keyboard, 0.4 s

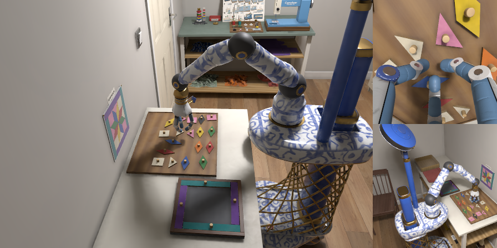R -56 853 1145, -1 100 0, 36 1 -93, 19, tips 0 -18 147, 15 9 147, -15 9 146. Base. Camera 1717, -3 59 81, 100 5 0

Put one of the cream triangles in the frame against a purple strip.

> a14 f4 w31 e1 x1
